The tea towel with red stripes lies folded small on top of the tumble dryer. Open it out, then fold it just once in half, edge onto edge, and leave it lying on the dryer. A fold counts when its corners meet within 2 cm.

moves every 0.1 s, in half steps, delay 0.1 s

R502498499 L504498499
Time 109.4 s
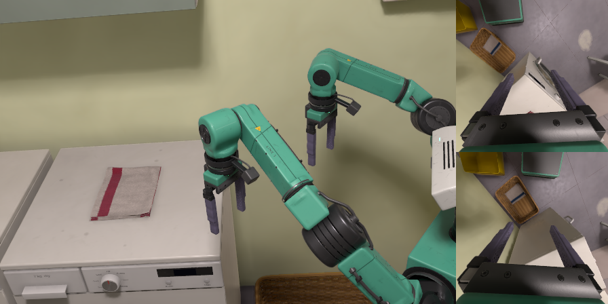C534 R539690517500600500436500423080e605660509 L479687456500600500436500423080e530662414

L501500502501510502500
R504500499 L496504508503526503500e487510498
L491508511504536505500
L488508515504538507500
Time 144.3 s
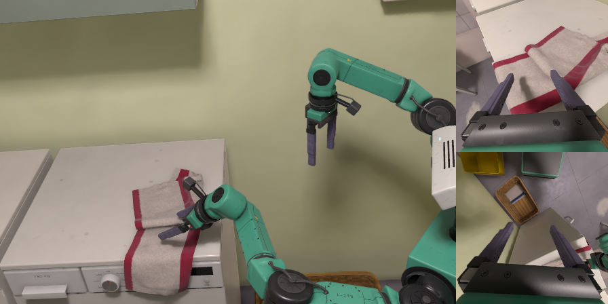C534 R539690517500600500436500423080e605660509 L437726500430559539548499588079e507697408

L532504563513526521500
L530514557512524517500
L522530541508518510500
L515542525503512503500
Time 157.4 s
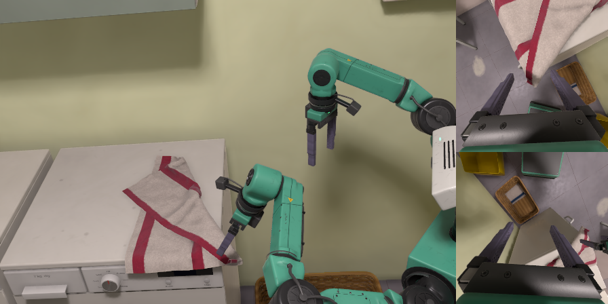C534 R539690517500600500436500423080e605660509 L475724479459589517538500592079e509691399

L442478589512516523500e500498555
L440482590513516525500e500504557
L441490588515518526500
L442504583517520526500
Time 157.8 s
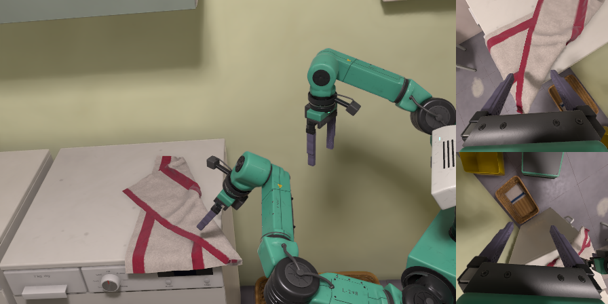C534 R539690517500600500436500423080e605660509 L461718498447580529548500587079e510689411

L442514579520520527500
L443520576520520527500
L452530569517518524500
L464544555513514519500
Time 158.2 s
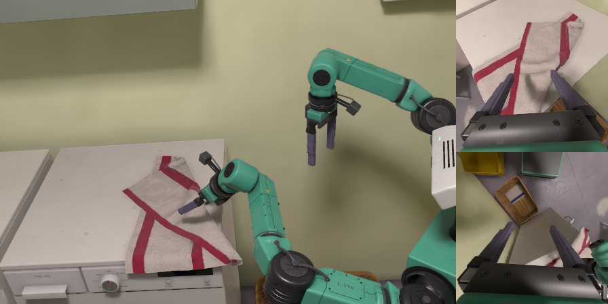C534 R539690517500600500436500423080e605660509 L449720516439565546560500580079e509695419

L476554536510508511500
L489554517506504506500
L497546505
L502536499
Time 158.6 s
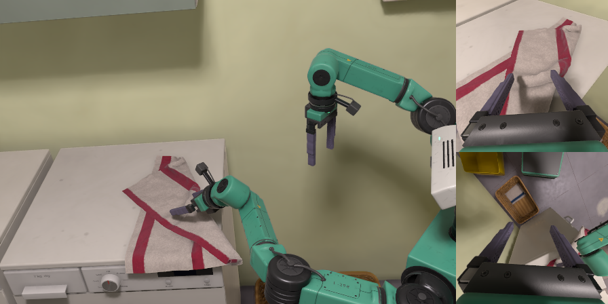C534 R539690517500600500436500423080e605660509 L443730524437556554565500576079e509703423

L497522503503500501500
L485508511504500507500
L474502517508500510500
L467502522510500511500
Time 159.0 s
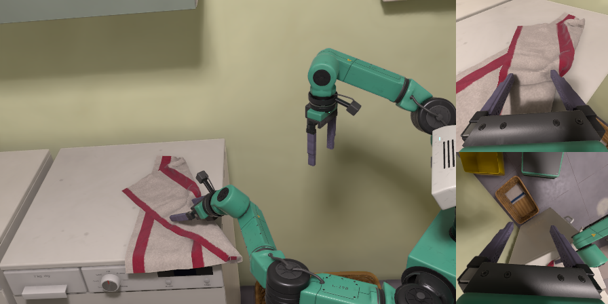C534 R539690517500600500436500423080e605660509 L441735525436554555565500576079e509706424

L463502523510500511500
L463502523510500511500
L467502522508500512500
L470502518508500512500
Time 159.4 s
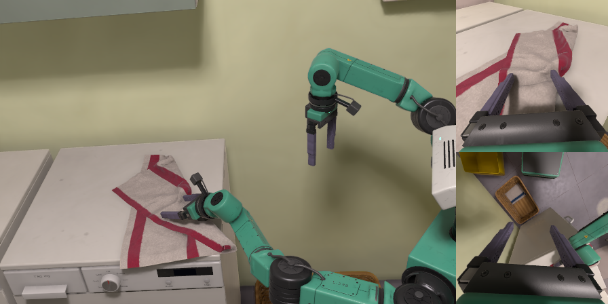C534 R539690517500600500436500423080e605660509 L433735530432544559566500575079e511710430

L479502513505500509500
hold
hold
hold
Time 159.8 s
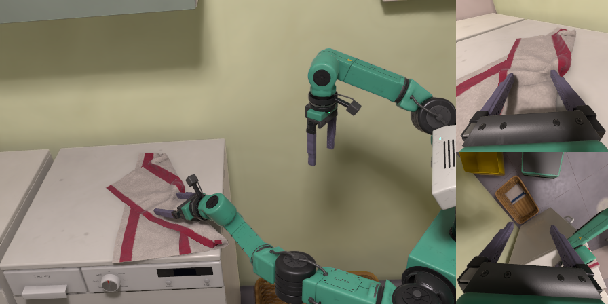C534 R539690517500600500436500423080e605660509 L429735533430538561566500575079e514713436

hold
L495478485500498500500
L487456468500496500500
L475452451500490500500
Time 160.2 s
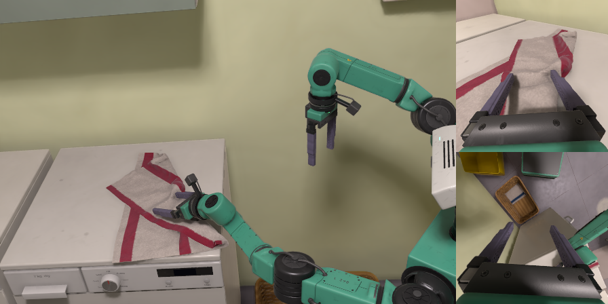C534 R539690517500600500436500423080e605660509 L428733532430537560565500576079e513713435

L466466444499486503500
L465480446499486503500
L473488456500490500500
L485494475
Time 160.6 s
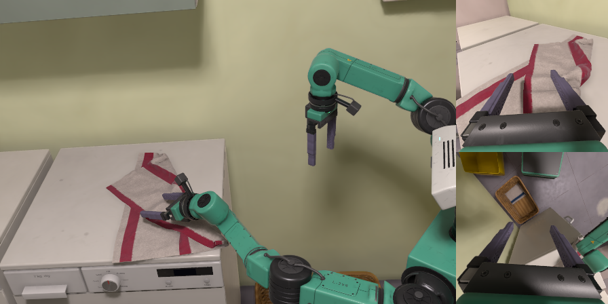C534 R539690517500600500436500423080e605660509 L421727521424537554558501581079e511709430

L497496491500498500500
hold
hold
hold
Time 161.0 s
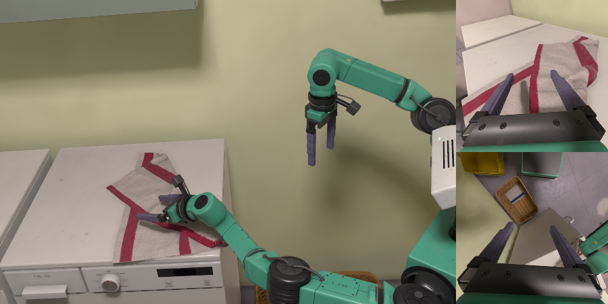C534 R539690517500600500436500423080e605660509 L419726519424537553557500582079e510709428

hold
L503500497e500496500
hold
hold
hold
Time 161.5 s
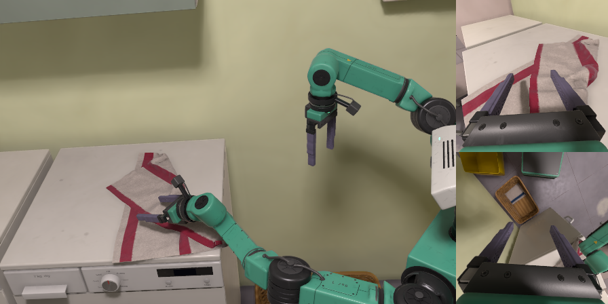C534 R539690517500600500436500423080e605660509 L419727519424537553557501582079e510708428

L504496499500500500460
L504496499500500500460
L504498499500500500460
L504498499500500500483
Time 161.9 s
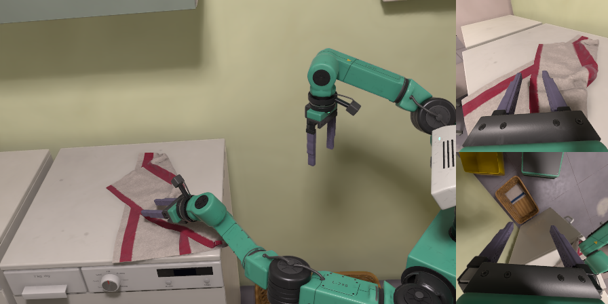C534 R539690517500600500436500423080e605660509 L419726519424537553557500582034e510708428

hold
hold
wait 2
L498506501
L489520504501504502500
